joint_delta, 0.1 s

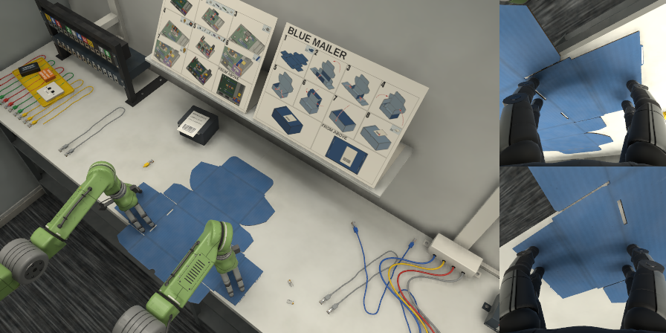R joints 2 2 73 22 36 -115 -22, 577 -225 866, 5 -4 -100, 54 84 0, 126, tips 19 -74 146, 18 75 146, -18 74 147, -18 -73 147. L joints -1 -3 67 39 43 -107 -88, 602 153 871, 23 -15 -96, 55 83 0, 126, tips 18 74 146, 18 -74 147, -18 -74 147, -18 74 147. Torso joints 708. Base. Camera 154 -579 2168, 50 32 -81, 53 -85 0

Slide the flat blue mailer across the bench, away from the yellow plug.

R503479544505521472508484t500513500i500487500m500488500r500512500 L497491530502513469521499t501497501i500503501r500500500 B500500500
